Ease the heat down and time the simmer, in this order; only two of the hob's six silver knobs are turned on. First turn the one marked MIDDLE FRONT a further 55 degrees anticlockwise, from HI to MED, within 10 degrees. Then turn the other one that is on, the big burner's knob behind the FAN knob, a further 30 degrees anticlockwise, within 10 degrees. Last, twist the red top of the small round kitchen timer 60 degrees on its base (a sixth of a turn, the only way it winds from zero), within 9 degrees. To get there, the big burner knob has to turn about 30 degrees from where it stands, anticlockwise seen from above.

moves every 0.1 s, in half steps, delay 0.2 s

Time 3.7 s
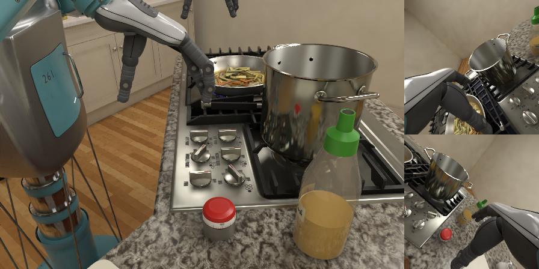C532 R486547352500600500600500502096t515488623i521606624m504606625e419539309 L505539448500600500400500498096t515512623i521394624m504394625e457515513

hold
R501510510500502500500t500506501i500494501m500494500
R505528527500506500500t500511501i500489501m500488500
R510546548500512500500t500511501i500488501m500488500
R512558564500516500500t500512500i500488500m500488500
R515566574500518500500t500512500i500489500m500488500
R516568579500520500500t500512500i500489500m500488500
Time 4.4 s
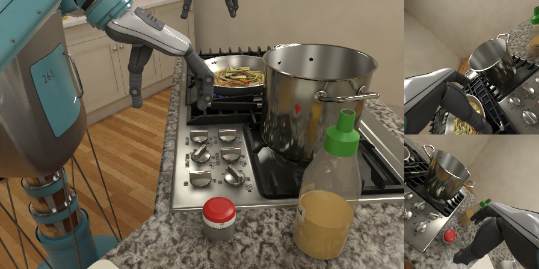C532 R488554359500600500600500496080t515499624i521594626m504595625e421541310 L505539448500600500400500498096t515512623i521394624m504394625e457515513

R516568581500520500500t500513500i500489500m500488500
R516568583500520500500t500511500i500489500m500488500
R516568583500520500500t500510500i500489500m500488500e560516554
R514568582500520500500t500508500i500494500m500495500e556496553
R514568580500520500500t500502500i500496500m500496500e555486557
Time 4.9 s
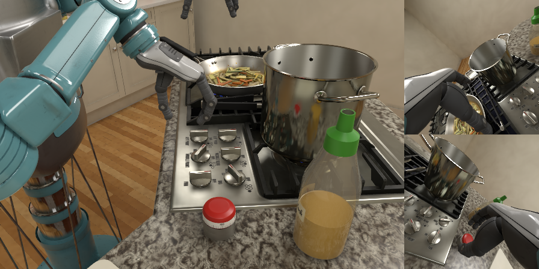C532 R492572379500600500598500478045t515517624i521576626m504576625e437550321 L505539448500600500400500498096t515512623i521394624m504394625e457515513

R516570581500520500500t500503500i500498500e555486563
R517574577500520498500i500496499m500498499e552490569
R515576572500520498500t501509498i500492498m500496499e546494570
R512578564500518500500t500502500i500498500m500499500e538508569
R509576554500514500500t500499500i500502501e527520562
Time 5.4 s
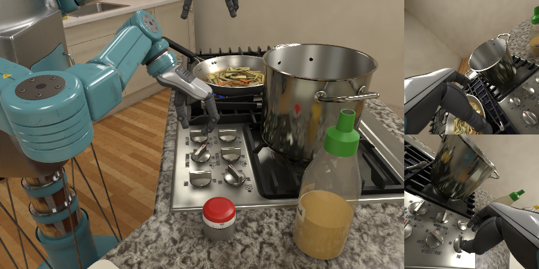C532 R496590400500600500592500461032t515523624i521569625m504570625e451547338 L505539448500600500400500498096t515512623i521394624m504394625e457515513

R505570537502510500500m500502501e517516544
R503552521502506498500t500498500i500503500e509508525
R501532508
R500518502
R500506500500500500500
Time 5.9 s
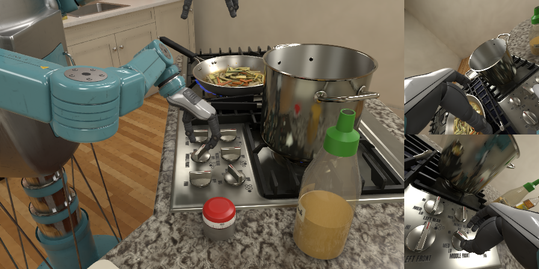C532 R498607410500600500588500452032t515523624i521570625m504570626e458550352 L505539448500600500400500498096t515512623i521394624m504394625e457515513

R500502500
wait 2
Rm500499499
R500506500t500505500i500496500m500494499
R500512500m500495500
R500516500i500496500m500496500
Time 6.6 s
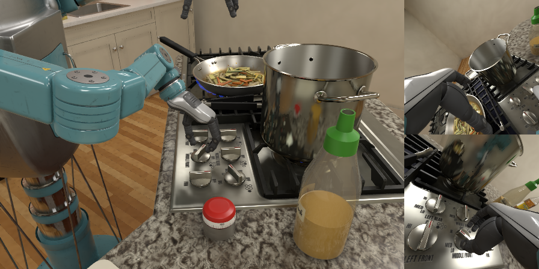C532 R498609411500600500588500452032t515523624i521570625m504570625e458551352 L505539448500600500400500498096t515512623i521394624m504394625e457515513

R500516500t500503500i500496500m500496500
R500512500t500503500i500496500m500495500
R500506500t500503500i500496500
R500502500t500503500i500495500m500495500
R500502500t500503500i500495500m500495500
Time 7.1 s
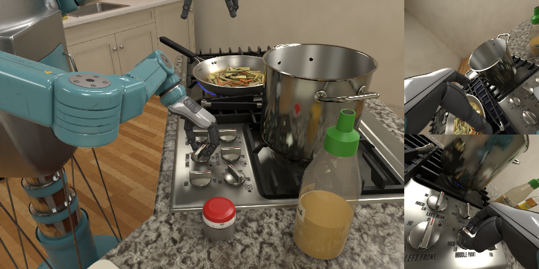C532 R498612411500600500588500452019t516529624i521564625m504562625e458553353 L505539448500600500400500498096t515512623i521394624m504394625e457515513

Rt500504500i500495500m500495500
Ri500495500m500495500
Rt499504500i500495500m500500499
Rt499504500i500495500m500501500
Rt500506498i500495498m500496498
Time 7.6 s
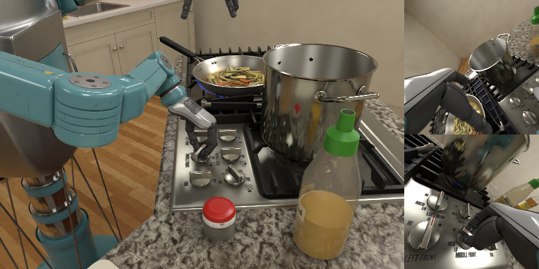C532 R498612411500600500588500452008t516534624i521557626m504557626e458553353 L505539448500600500400500498096t515512623i521394624m504394625e457515513

R498500500500498500500t502521491i499485493m500490496
R498500500500486500500t505534482i498476487m501486493
R498500502500472500500t505537479i498474485m501486493
R498498502500464500500m501486493
R498498502500460500500t504536480i498473485
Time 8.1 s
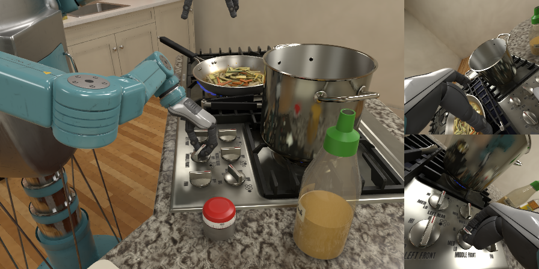C532 R498613410500600500591500458004t516537623i521556625m504555625e457553352 L505539448500600500400500498096t515512623i521394624m504394625e457515513

R498498502500460500500
R498498502500462500500
R498498502502462502500
R498498502502462502500
R498500502500462500500
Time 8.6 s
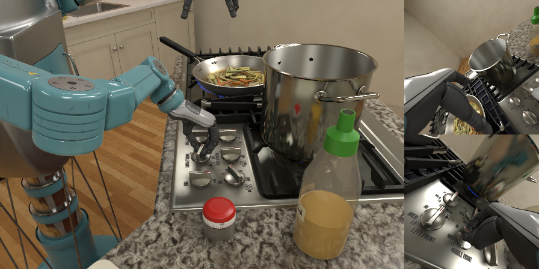C532 R497612411500600499600499490003t517537623i521556625m504554625e455550344 L505539448500600500400500498096t515512623i521394624m504394625e457515513

R498500502500462500500
R498498500500462500500
R498500500500462500500
R498500500500462500500
R498498500500462502500
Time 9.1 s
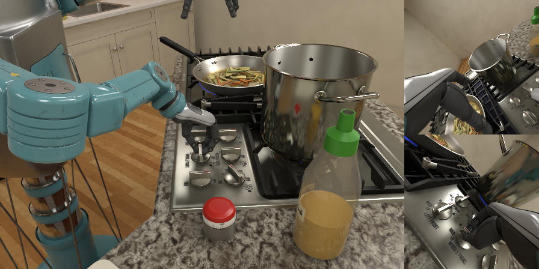C532 R497612411500600500597500524003t517537623i521556625m504554624e451548337 L505539448500600500400500498096t515512623i521394624m504394625e457515513

R498500500500464502500
R498500500500468500500
R498500500500478500500
Rt501536480m500488494
R498500500500496500500
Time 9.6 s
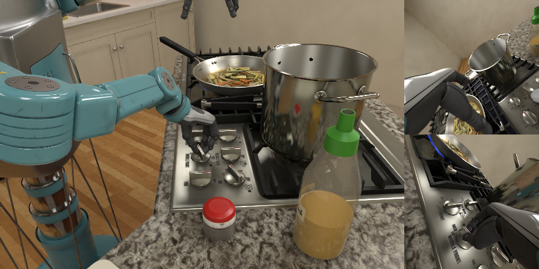C532 R496612411500600500585500553003t518537623i521556625m504554624e448545333 L505539448500600500400500498096t515512623i521394624m504394625e457515513

hold
hold
R500500498500508502500t501528487i499478490m503491495
R500498498500516502500t500510497i500492498m501497499
R500498498500520500500t500499500i500501500m500501500
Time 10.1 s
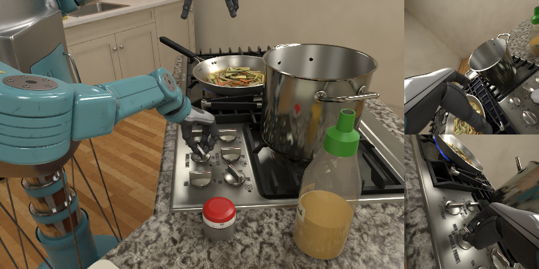C532 R496612411500600500583500555003t517537623i521556625m502554625e448545332 L505539448500600500400500498096t515512623i521394624m504394625e457515513

R502494500500518500500t500499500i501501500
R500484500500514500500t500499499i500502499m499501499
R500472500500510500500t500499499i500502499m500501499
R500462500500508500500t500495500i500506500m500506499
R504460497500506498500t499489500i500511500m501513500
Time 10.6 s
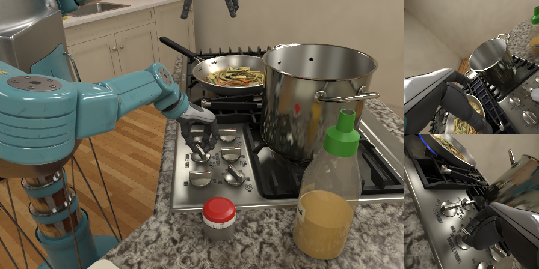C532 R496610411500600500590500543008t516534624i521558625m501557625e449546333 L505539448500600500400500498096t515512623i521394624m504394625e457515513

R521470474499502492500t499490501i500510501m501513501
R538482452498498484500i500507500m502508501
R550492436497494479500
R555502430497492477500
R555512432497494477500
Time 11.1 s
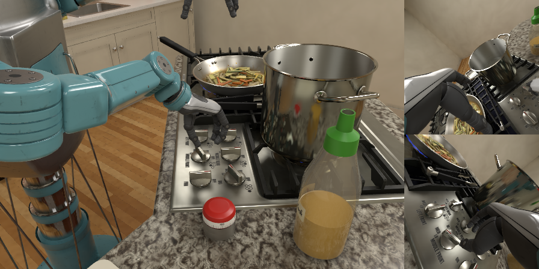C532 R502603404508600499591493541031t515524624i521570625m503570625e447542330 L505539448500600500400500498096t515512623i521394624m504394625e457515513

R548520437497494477500
R536524456498496484500
R519528474499498490500
R509520489
R505510495
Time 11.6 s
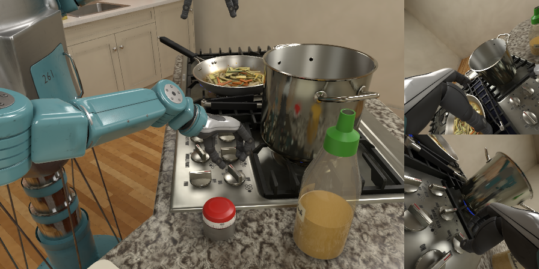C532 R514607390525597498587479546032t515523624i521570625m504570625e440545323 L505539448500600500400500498096t515512623i521394624m504394625e457515513

hold
hold
hold
Re506484503
Re509474505
Re509468505
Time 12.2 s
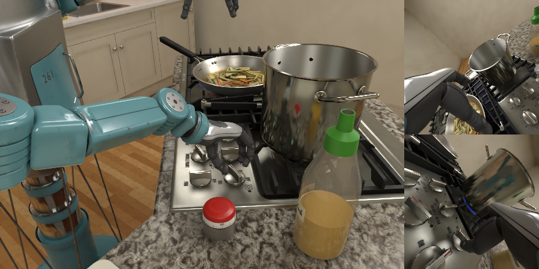C532 R515609388526597498586478546032t515523624i521570625m504570625e439547323 L505539448500600500400500498096t515512623i521394624m504394625e457515513

Re511466507
R500500500t500503500i500498500m501497500e509470507
R500506498t500505500i500496500m501495500e507484507
R500512498t500505500i500496500m500495500
R500518500t500504500i500496500m500495500
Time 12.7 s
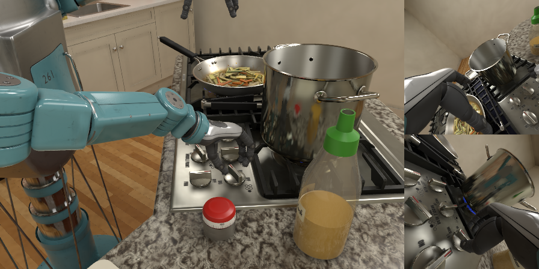C532 R515609389526597498586478546029t515525624i521569625m504568625e442539325 L505539448500600500400500498096t515512623i521394624m504394625e457515513

R502516500t500504500i500496500m500495500
R502510500t500504500i500496500m500495500
R500506500i500496500m500495500
Rt500504500i500495500m500495500
Rt500504500i500495500m500495500
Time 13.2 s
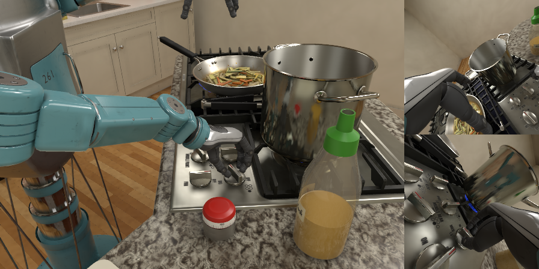C532 R515612388526597498586478546018t515530624i521564625m504561625e442540325 L505539448500600500400500498096t515512623i521394624m504394625e457515513

Rt500505500i500495500m500494500
Rt500505500i500495500m500500499
Rt500506500i500495500
Rt500502500i500499500m500497499
Rt502516494i499490496m500491497
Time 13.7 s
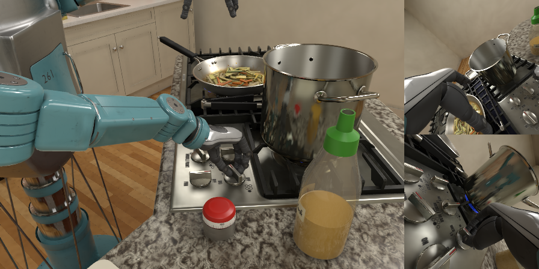C532 R515612389526597498586478546008t515534625i521557626m504557626e442540325 L505539448500600500400500498096t515512623i521394624m504394625e457515513

R500508498500498500500t504530485i499480490m501486494
R500508498500486500500t506540477i498474485m501483491
R500506496500472500500t506538479i500475486m501484492
R501506494500466500500i502474486m500484492
R498506498500464500500
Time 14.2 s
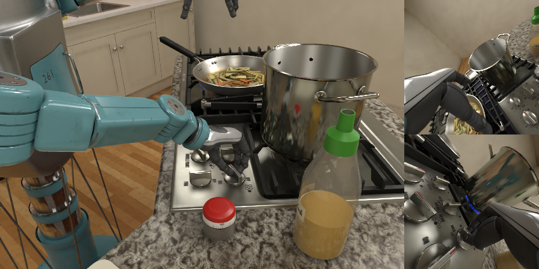C532 R515612389526597499584478549004t514537624i518556625m505556625e442540325 L505539448500600500400500498096t515512623i521394624m504394625e457515513

R498506500500464500500
R498506498500464500500
R500504498500466500500
R500502496500466500500e524460535 Le500500500
R500504496500466500500
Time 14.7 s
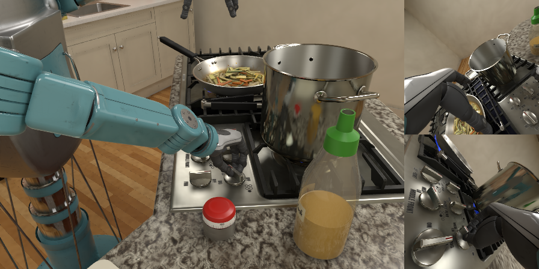C532 R515612388525596508563478574003t517538624i520557625m505554625e445528330 L505539448500600500400500498096t515512623i521394624m504394625e457515513

R499504496500468500500t501537480i499472485m500487493
R498504498500480500500
R498504498500490500500
hold
hold
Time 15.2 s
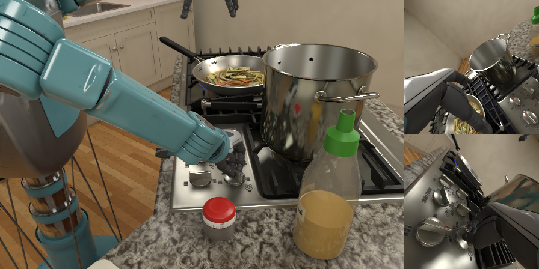C532 R515612388523596513545477586003t518538624i521557625m505554625e448524334 L505539448500600500400500498096t515512623i521394624m504394625e457515513

Rt500536480
hold
hold
hold
hold
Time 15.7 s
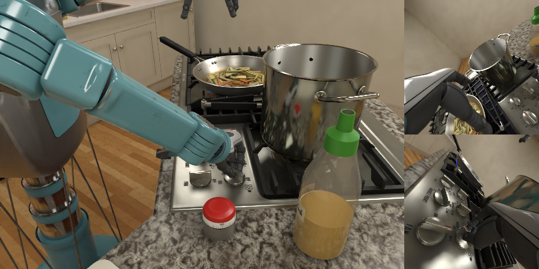C532 R515612388523596514543477587003t518538623i521557625m505554625e448525334 L505539448500600500400500498096t515512623i521394624m504394625e457515513

R500504498500488500500
R498504498500478500500t499536480
R498504498500482500500
hold
hold
hold
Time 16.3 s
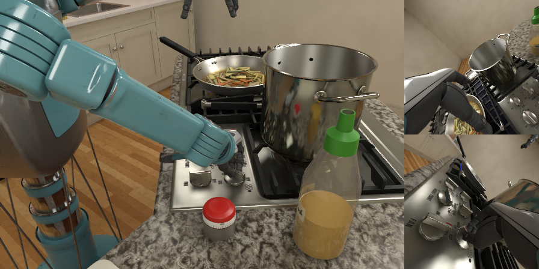C532 R515612388521596516535477591003t517538623i521557625m505554625e449525335 L505539448500600500400500498096t515512623i521394624m504394625e457515513

R500504498500506500500t499528487i499478490m500489495
R500502500500514500500t499510496i500492497m500496498
R500502500500518500500t500499500i500501500m500501500
R500498500500518500500i500501500
R500488500500514500500t500499500i500502500m500501500
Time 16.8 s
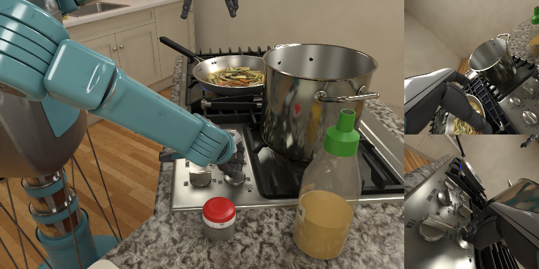C532 R515612388522596515538478590004t517537624i520557625m504555626e449525335 L505539448500600500400500498096t515512623i521394624m504394625e457515513

R500474500500510500500t500498500i500502500m500501499
R500462500500508500500t500495500i500505500m500506499
R500460502500510500500t499489500i500510500m500512499
R502472500500520500500t499485501i500514500m500516500
R502486502500532500500t499483501i500517500m500518500
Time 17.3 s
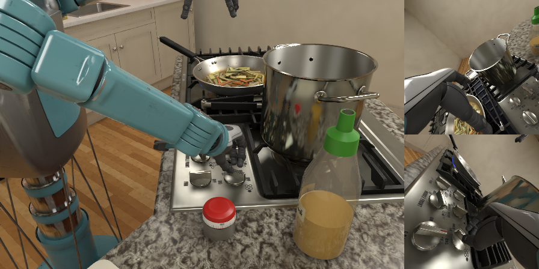C532 R515608388523597512548478585011t517534624i521561626m504558625e446521333 L505539448500600500400500498096t515512623i521394624m504394625e457515513

R500494502500538500500t499482500i500518500m500518500
R500496504500540500500t500481500i500518500m500518500e488516480
R500496504500540500500t500484500i500515500m500516500
R500498502500540500500m500510500e491542475
R502498502500540498500e493552479 Le500502502
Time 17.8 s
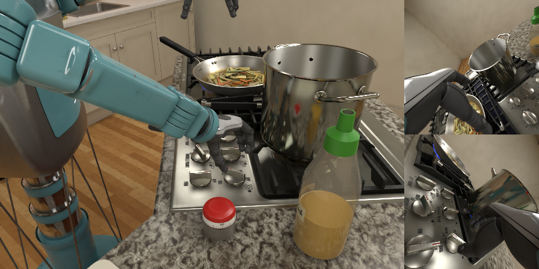C532 R515603388526596505569478569060t515510625i521585626m504584625e444520330 L505539448500600500400500498096t515512623i521394624m504394625e457515513

R500498498500538500500e496550485
R497484479501526506500e484526480
R489472456501514512500e469504470
R482468433502508516500
R478474421504508517500e449484459
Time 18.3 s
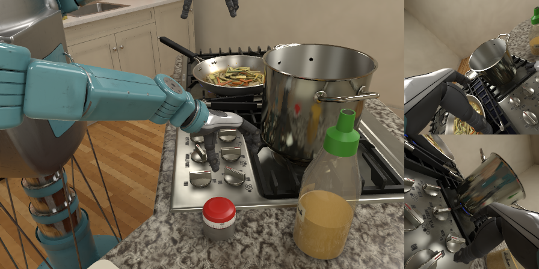C532 R515602387524597497588479543080t515499625i521594626m504594625e441530325 L505539448500600500400500498096t515512623i521394624m504394625e457516513

R477480412504508519500e445494457
R477486410502508518500
R478494415502506516500
R479504423502506516500
R485518444502504512500
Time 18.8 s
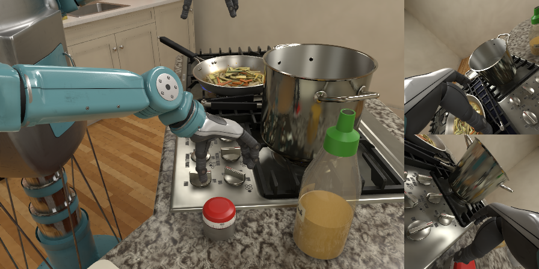C532 R509596367509600498593492536080t515499625i521594626m504594625e428528315 L505539448500600500400500498096t515512623i521394624m504394625e457516513

R492526469501502508500
R496522487
R499510494
hold
hold
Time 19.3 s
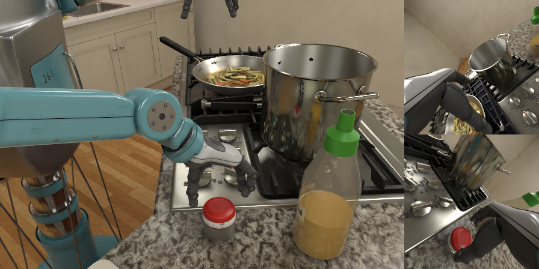C532 R505599354500600500594500533080t515499625i521594626m504594625e423530311 L505539448500600500400500498096t515512623i521394624m504394625e457516513

hold
R500512502t500501500m500497500
R498524500t500503500i500497500m500495500
R498532500
R500532500t500503500m500495500
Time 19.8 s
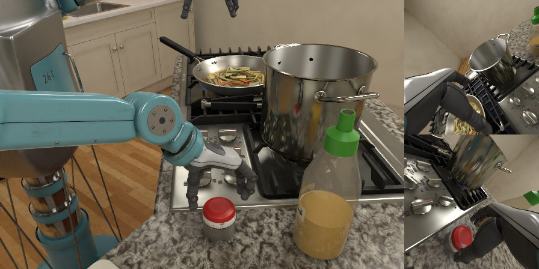C532 R505601354500600500594500533079t515500625i521594626m504593625e423530311 L505539448500600500400500498096t515512623i521394624m504394625e457515513

R500528500t500503500i501497500m500495500
R500520500t500503500m500495500
R500512500t500503500i500497500m500495500
R502506500t500503500i500497500m500495500
Rt500503500m500495500
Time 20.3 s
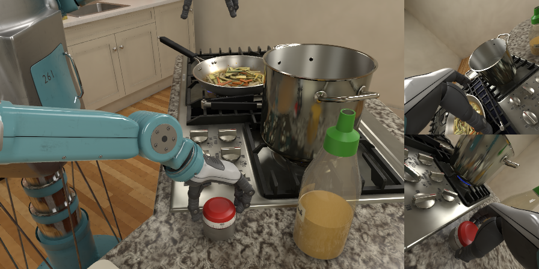C532 R505608354500600500594500533068t516504625i521589626m504585625e424533312 L505539448500600500400500498096t515512623i521394624m504394625e457516513

Rt500503500i500497500m500501500
Rt500503500i500497500m500502500
Rt500503500m500502500
Rt500503500i500497500
Rt500503500i500496500
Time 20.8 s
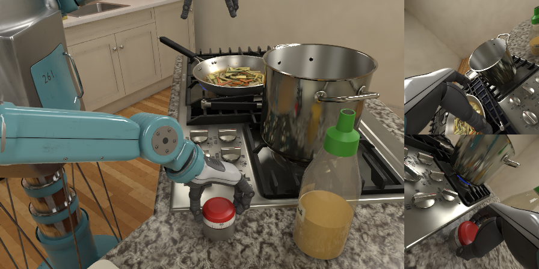C532 R505608354500600500594500533061t516508625i521585626m504584626e425533312 L505539448500600500400500498096t515512623i521394624m504394625e457516513

R500500500t500498500
Rt500499500i500501500
R500504500t500517498i500491499m500494499
R500508500t502534494i499480497m500488498
R500512500t503543488i499472494m500485496
R500516500m500486497
R500518500t504544487i499471493m501484496
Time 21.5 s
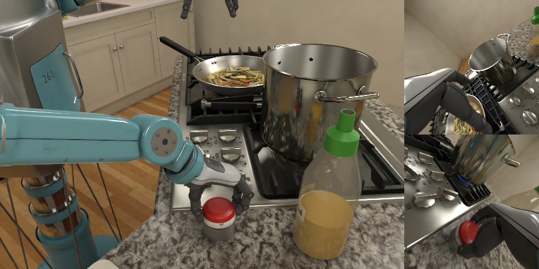C532 R505609354500600500594500533055t515512624i521581625m504581625e425533312 L505539448500600500400500498096t515512623i521394624m504394625e457515513

R500520498500500502500m501484497
R500520498500508502500t504544487
R500522498500524502500
R498522498500534502500
R498522498500540502500
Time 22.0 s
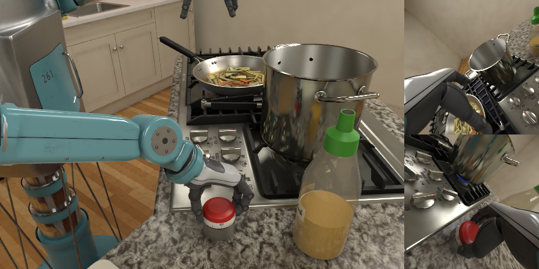C532 R505609354500600500596500529054t514511624i521580625m504580625e425533312 L504539448500600500400500498096t515512623i521394624m504394625e457516513

R499522496500540500500
R499522496500540500500
R499522496500540502500
R499522496500542502500
R498522498500542500500
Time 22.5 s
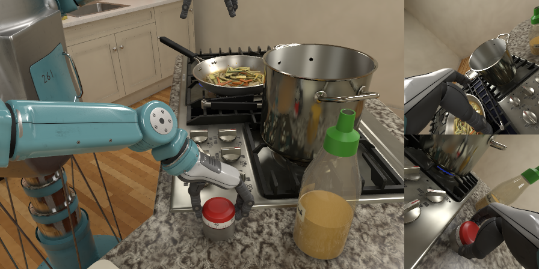C532 R505609354501600500600499496054t513511624i521580625m504581625e427535313 L504539448500600500400500498096t515512623i521394624m504394625e457516513

R498522498500540500500
R498522498500540502500
R497522496500540502500
R496522498500540502500
R496522498500540502500
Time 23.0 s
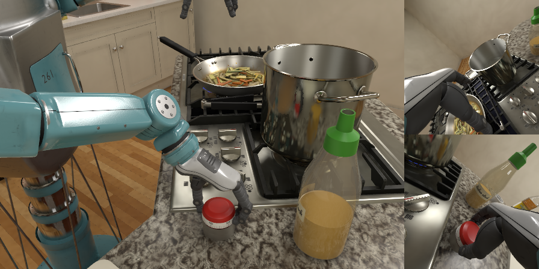C532 R506609354500600500592500462054t512511624i521580625m504581625e432536316 L504539448500600500400500498096t515512623i521394624m504394625e457516513

R496524498500540502500
R496524498500538502500
R496524498500530502500
R496522498500518502500
R496522498500510502500
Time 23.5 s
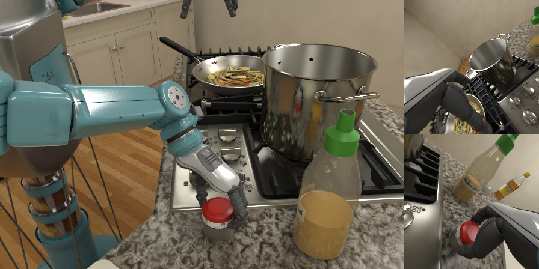C532 R506609354501600500575500434054t512512624i521580625m504581625e438537321 L504539448500600500400500498096t515512623i521394624m504394625e457516513

hold
hold
R498502498500500500500t505534492i499479496m500488497
R496504500500500502500t501512499i500493499m500496499
R496502500t499499500i500501500m500501500
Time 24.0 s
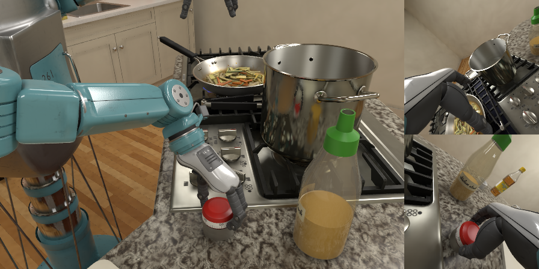C532 R506609354501600500571500429054t512512624i521580625m504581625e440537322 L504539448500600500400500498096t515512623i521394624m504394625e457516513

R496498500t499499500
R498488500t499498500i500501500m500501500
R500476500t499499500i500502500m500502500
R502460500t500495499i500505500m500506500
R496450501t502490499i500510500m500511500
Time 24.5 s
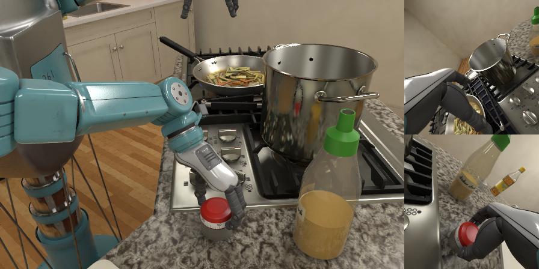C532 R505608354500600500571500429059t512508624i521582625m504583625e439536322 L505539448500600500400500498096t515512623i521394624m504394625e457516513

R475442505t503491500i500510500m500510500
R450440510t502495501i500506500m500505500
R432442514t501500501
R423448517
R434458514t501501500
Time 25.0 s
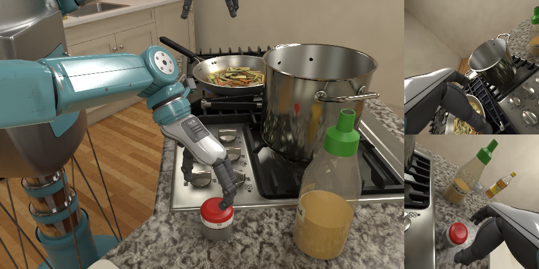C532 R499594355500600500571500429080t514499624i521593625m504594625e435532319 L505539448500600500400500498096t515512623i521394624m504394625e457515513

R450470510
R473484505
R490494503
hold
hold
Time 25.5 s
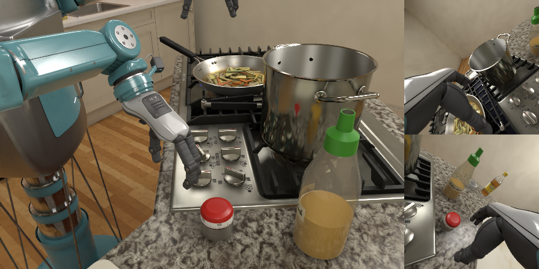C532 R486585358500600500571500429078t515500624i521593625m504593625e428529315 L505539448500600500400500498096t515512623i521394624m504394625e457516513

hold
hold
hold
hold
hold
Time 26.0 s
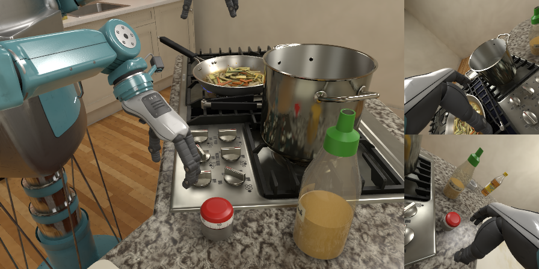C532 R486585358500600500571500429078t515500624i521593625m504593625e429529315 L505539448500600500400500498096t515512623i521394624m504394625e457516513

hold
hold
hold
hold
hold
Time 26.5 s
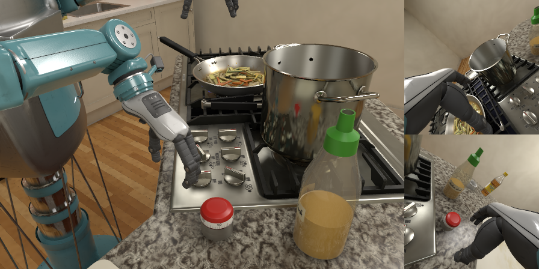C532 R486585358500600500571500429078t515500624i521593625m504593625e429529315 L505539448500600500400500498096t515512623i521394624m504394625e457516513

done
